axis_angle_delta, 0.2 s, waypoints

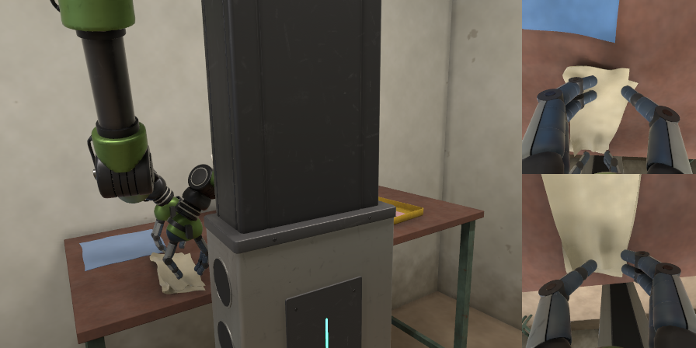R 353 51 41, 0 -2 -100, 3 -100 2, 34, tips 0 -26 146, 12 25 147, -12 25 147. L 544 47 41, 1 0 -100, 4 -100 0, 34, tips 0 26 145, 12 -25 147, -12 -25 146. Base. Camera -563 274 474, 88 -43 -20, -44 -90 -4

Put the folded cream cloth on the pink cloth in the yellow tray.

right position: -0.1 0.3 -1.9; rotation: -0.49 -0.10 -0.87 0.4; thumb: 0.0 0.0 0.0; index: 0.0 0.0 0.0; middle: 0.0 0.0 0.0
left position: -0.1 -0.1 -1.9; rotation: 0.18 -0.54 -0.82 0.7; gripper: 3.4; thumb: 0.0 0.0 0.0; index: 0.0 0.0 0.0; middle: 0.0 0.0 0.0
base: 0.0 0.0 0.0
